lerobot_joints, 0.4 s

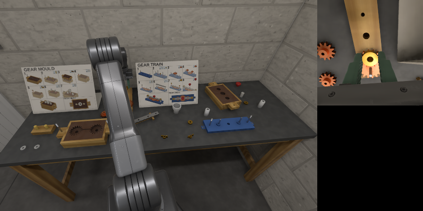R joints -3 59 47 0 74 13, 739 -30 130, 0 0 -100, -18 -98 0, 25. Torso joints 458. Base. Camera -87 -22 705, 70 -20 -69, -27 -96 0
{"j1.pos": -3.0, "j2.pos": 58.9, "j3.pos": 47.3, "j4.pos": -0.2, "j5.pos": 73.6, "j6.pos": 13.3, "grip.pos": 23, "t1.pos": 458.1, "forward.pos": 0.0, "left.pos": 0.0, "turn_left.pos": 0.0}

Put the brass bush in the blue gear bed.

{"j1.pos": 2.4, "j2.pos": 49.9, "j3.pos": 62.0, "j4.pos": -0.2, "j5.pos": 68.1, "j6.pos": 8.0, "grip.pos": 0, "t1.pos": 458.1, "forward.pos": 0.0, "left.pos": 0.0, "turn_left.pos": 0.0}
